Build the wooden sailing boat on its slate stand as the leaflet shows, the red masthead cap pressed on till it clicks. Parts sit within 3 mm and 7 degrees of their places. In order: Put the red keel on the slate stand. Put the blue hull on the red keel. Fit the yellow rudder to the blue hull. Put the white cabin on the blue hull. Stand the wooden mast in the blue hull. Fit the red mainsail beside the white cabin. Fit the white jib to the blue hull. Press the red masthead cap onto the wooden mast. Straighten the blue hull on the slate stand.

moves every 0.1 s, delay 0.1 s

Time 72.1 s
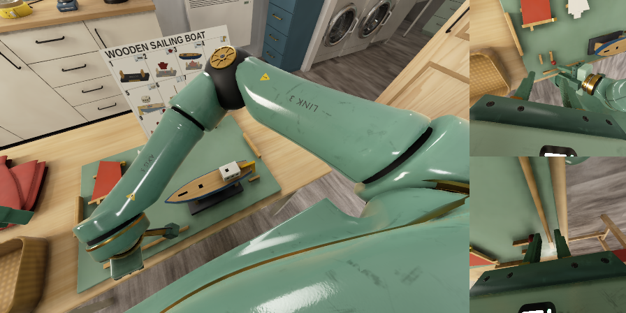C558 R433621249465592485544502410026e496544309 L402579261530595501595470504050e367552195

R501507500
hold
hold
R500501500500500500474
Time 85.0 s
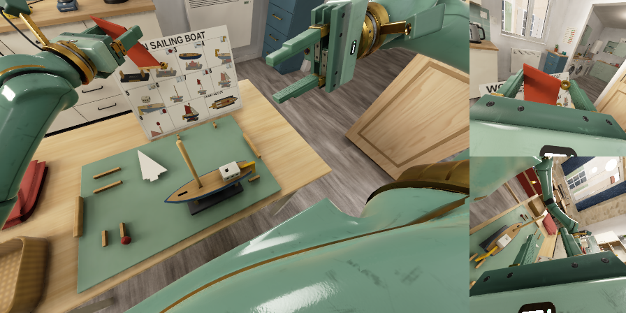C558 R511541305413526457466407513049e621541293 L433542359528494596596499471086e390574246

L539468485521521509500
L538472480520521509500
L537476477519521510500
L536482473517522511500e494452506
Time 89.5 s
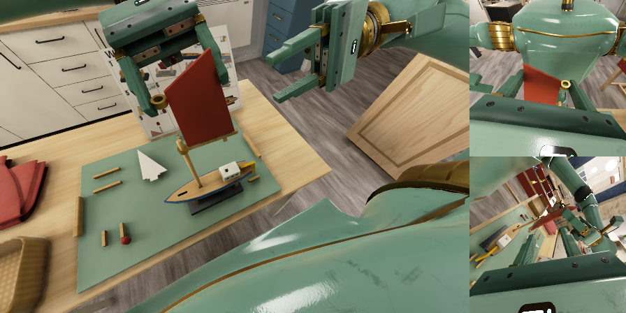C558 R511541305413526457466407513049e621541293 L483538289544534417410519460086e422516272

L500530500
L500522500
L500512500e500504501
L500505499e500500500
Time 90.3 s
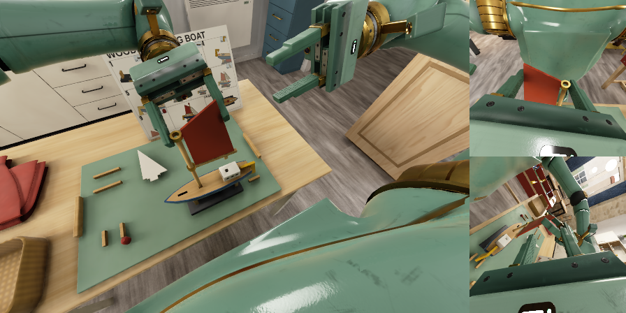C558 R511541305413526457466407513049e621541293 L483552289544535417410519460086e420522274

hold
hold
L499501500499500499500
L499503501498499499500
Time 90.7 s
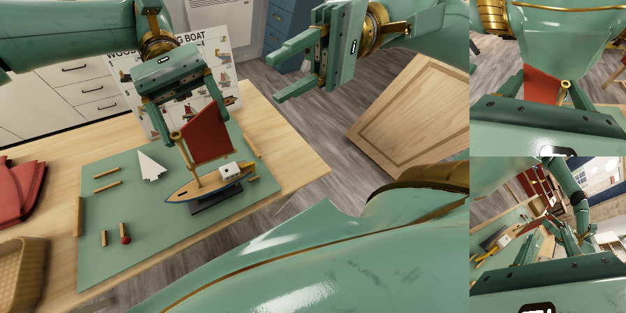C558 R511541305413526457466407513049e621541293 L483552289544534417410519460086e421522274

L499503501
L500502500
L500503499
L500504499
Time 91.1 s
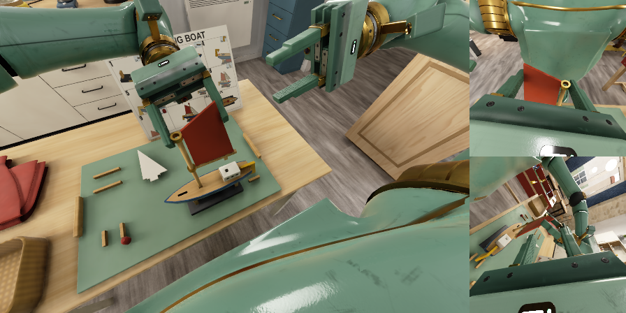C558 R511541305413526457466407513049e621541293 L483554289546532417411519459086e420524274

L500504499
L500503499
L500502499
hold
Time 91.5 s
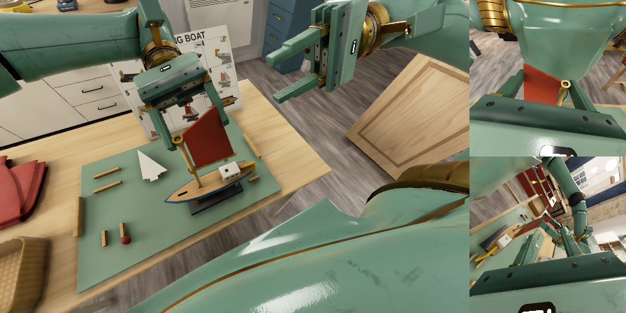C558 R511541305413526457466407513049e621541293 L483555289545533417411519459086e420525274

hold
L500499500
hold
L500501499
L501507499
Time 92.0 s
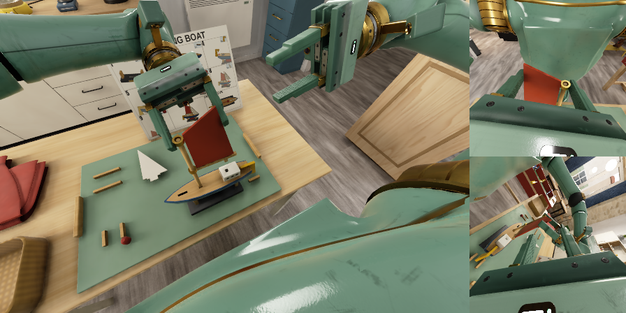C558 R511541305413526457466407513049e621541293 L482556289545533417411519459086e420525274

L501513499501500500500
L500518498
L500520498501499500500
L500517499
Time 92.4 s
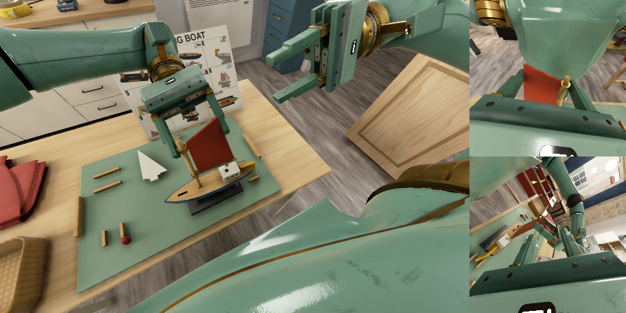C558 R511541305413526457466407513049e621541293 L483562289545533417411520459086e420528275

L500511500
L500506499
hold
L500500500
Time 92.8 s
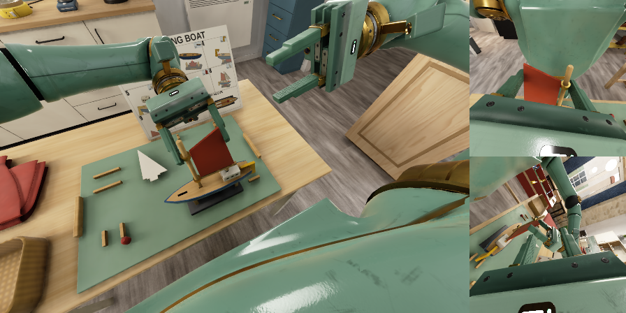C558 R511541305413526457466407513049e621541293 L483566289546533418411520458086e419531275

hold
hold
hold
L500500499
L501502499
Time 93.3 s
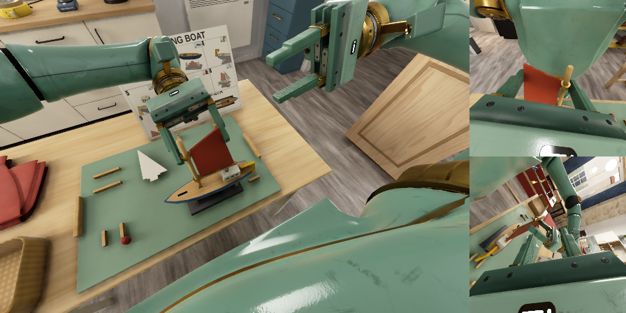C558 R511541305413526457466407513049e621541293 L483567289546534418411520458086e419531275

L501503500500500501500
L500503500
L500504500
L500506499
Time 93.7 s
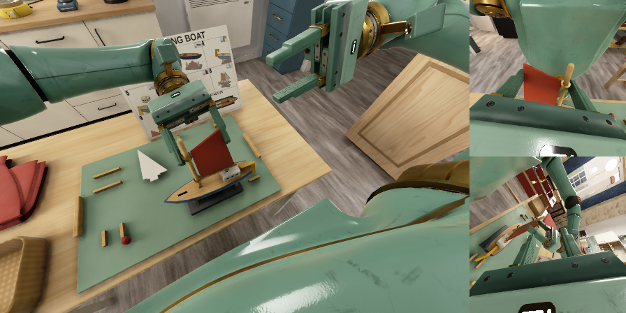C558 R511541305413526457466407513049e621541293 L483568289546534418411519458086e420531275

L500508499
L501506500
L500503500
hold
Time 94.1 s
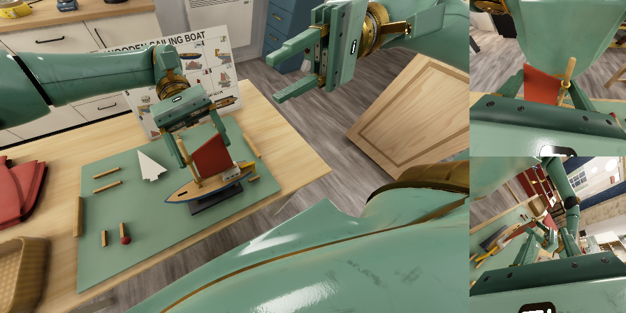C558 R511541305413526457466407513049e621541293 L483570289546534418411519458086e420533275

hold
hold
L500500500500500500513
hold
hold
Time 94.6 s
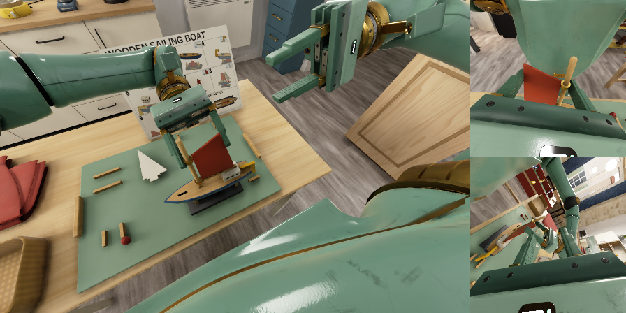C558 R511541305413526457466407513049e621541293 L483570289546534418411519458092e420533275

L500500499
L499498502
L496496507
L489496514502500503500
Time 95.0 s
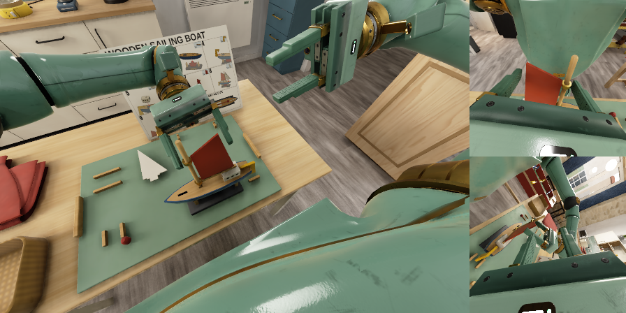C558 R511541305413526457466407513049e621541293 L482570290546534418411519458099e420533276

L480499519505499508500
L471507519510496514479
L463520515514494519500
L458531511517492522500
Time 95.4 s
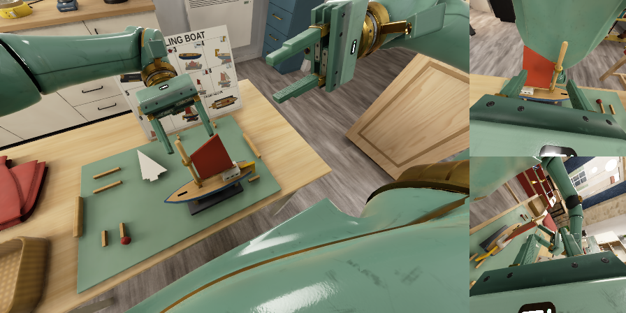C558 R511541305413526457466407513049e621541293 L472572297543549424411510456078e421530275

L458535509518491523500e473482485
L458536508518489523500
L459536508519488522500
L460537508520488521500
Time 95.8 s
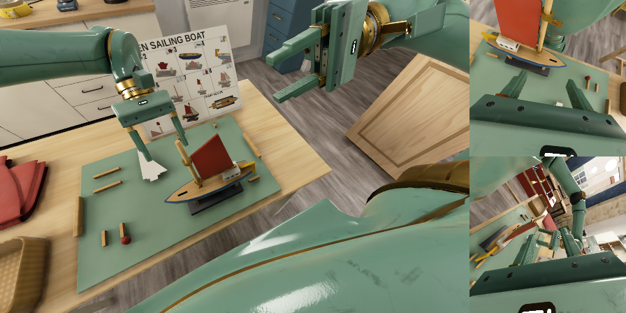C558 R511541305413526457466407513049e621541293 L454587301531578445418493444078e410523270

L461537508520487519500
L461538507521486518500
L462538507522486517500
L468535507520486515500
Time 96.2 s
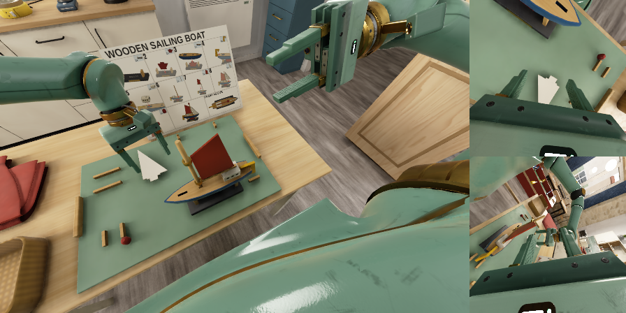C558 R511541305413526457466407513049e621541293 L438604304514596476433491426078e398521261

L477530506517489511500
L485522504512492507500
L492513502507495504500
L497506500504498503500
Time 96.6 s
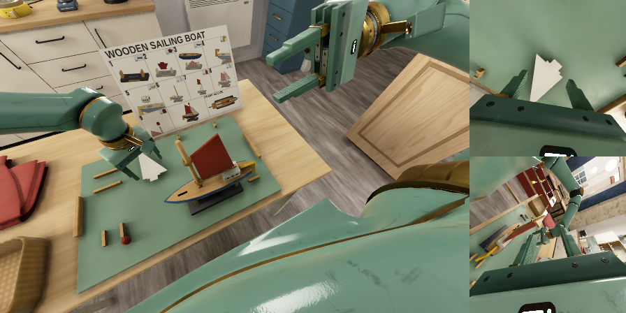C558 R511541305413526457466407513049e621541293 L429615306502600498445500416078e393522257

hold
hold
L500499500
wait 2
L500505499
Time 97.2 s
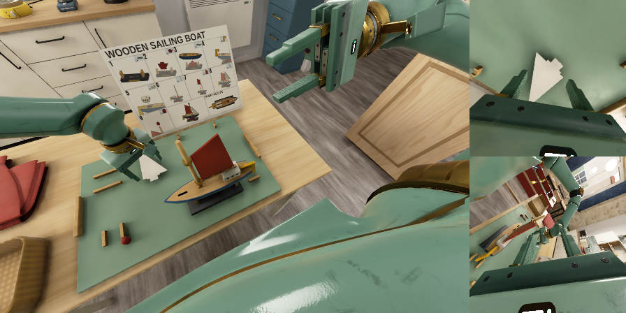C558 R511541305413526457466407513049e621541293 L428616307500600501446501416078e393522257

L500511498499500500500
L500515498
L500514499
L500510499
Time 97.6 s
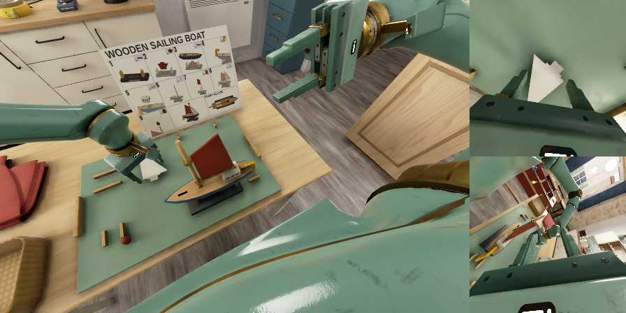C558 R511541305413526457466407513049e621541293 L428621306500600499446500416078e393525258

L500507499e499508501
Le498507500
hold
hold
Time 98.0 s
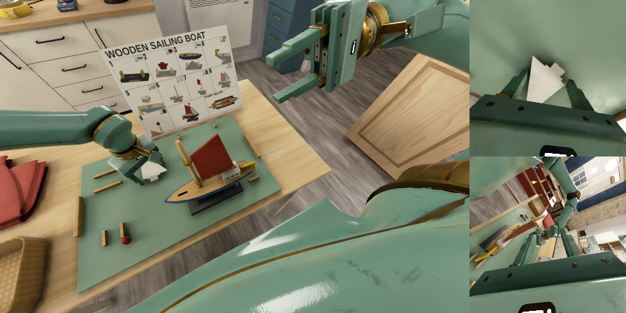C558 R511541305413526457466407513049e621541293 L428624306500600500446500416078e393528258

hold
L500500499500500500460
L500500500500500500460
L500500500500500500490
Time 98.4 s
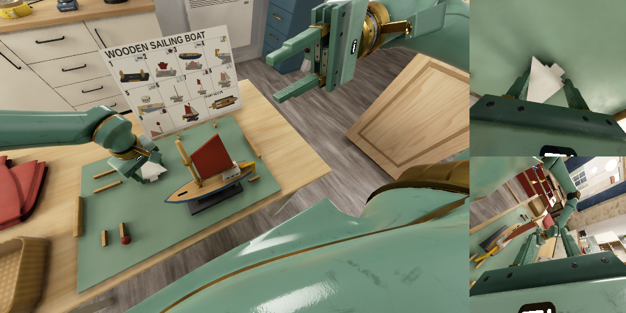C558 R511541305413526457466407513049e621541293 L428624306500600500446500416066e392528258

L500500500500500500490
L500499499500500500490
L500495499
L500489499
L500483500
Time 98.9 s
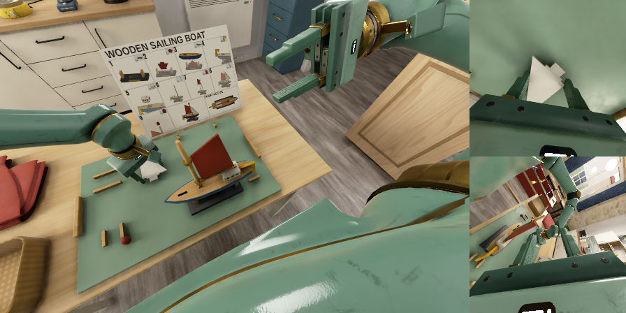C558 R511541305413526457466407513049e621541293 L428622306500600500446500416066e392527258

L500480500
L501486500
hold
hold
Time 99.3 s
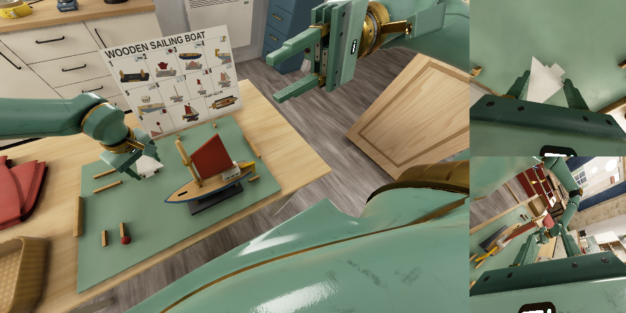C558 R511541305413526457466407513049e621541294 L428616306500600500446500416066e392523257

hold
L502496499498505495500
L505491498497512489500
L509487498497518483500
R499499500501499500476 L512484497497522479500
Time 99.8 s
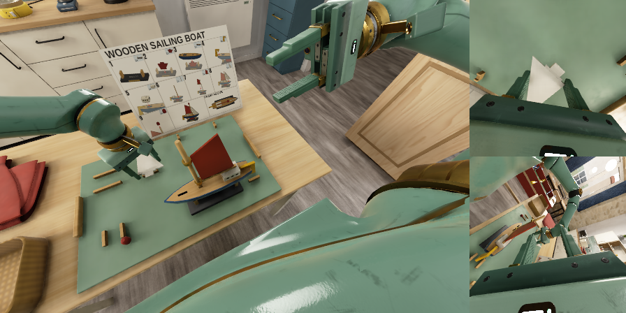C558 R511541305413526457466407513049e621541293 L429615306507600497439502421066e390524255

R496496500509497500500 L516483497498524476500
R491493501518494500500 L517484497500524475500
R483495503527489500500 L517485496503523475500
R476498505534485500500e475475531 L518485496505523474500
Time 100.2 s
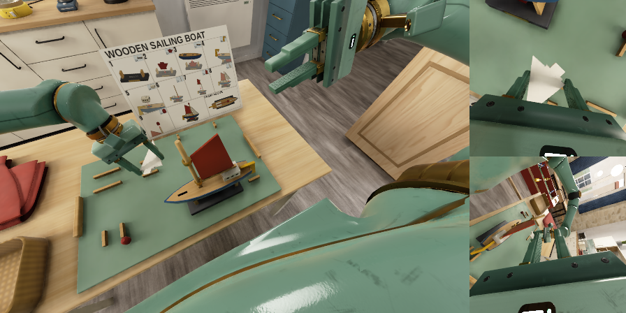C558 R509540305415531457466406499025e619539297 L435608305537592487420524445066e385531252

R472501505536483500500e470470532 L518485497506521473500
R472504505535481500500e469470529 L519484497507520473500
R473506505534478500500 L518485497509518472500
R473507506533476500500 L518485497511517472500
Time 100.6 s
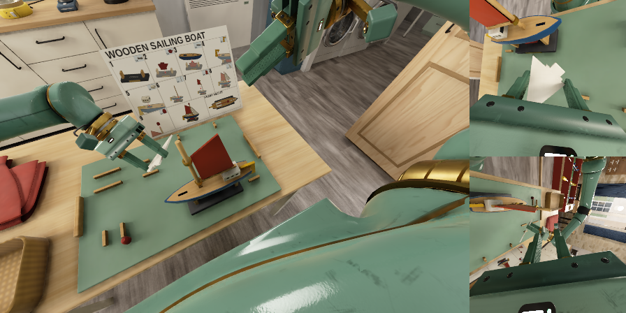C558 R498540307426553458474420446025e607527310 L443602304564574478423559474066e384540251

R474508505532475499500 L518485497512515472500
R474509505530474498500 L518484497513513471500
R474510505528472498500 L518484497514511470500
R474511505527470498500e455477512 L518485497515510470500
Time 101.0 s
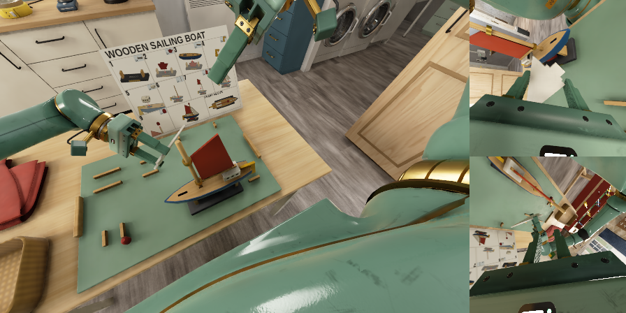C558 R487544310442573463502455410025e590517320 L451595303584547472451587502066e385550251

R475511505525468497500 L517485497516507470500
R476511505523467496500 L516485497515505471500
R476513505521466496500 L513487497513503475500
R477515505519465495500 L511490498510502481500e508515501
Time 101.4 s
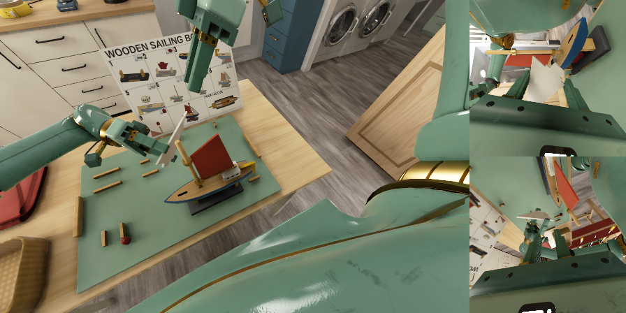C558 R476549312462587470544488411025e569508325 L458588302594515469494596527066e388562251

R479517504517464494500 L507494499507500488500
R481518502515464494500 L504497499504500494500
R486518501512469494500
R492516501508476495500 L501499500500500499500
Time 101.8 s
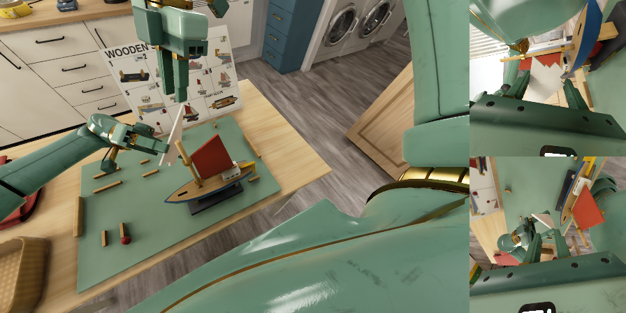C558 R466556314484596478584502445025e549504324 L461586301595499468513592538066e390567252

R497510500505485497500
R500505499503492498500
R501501499
R501500499500499500500
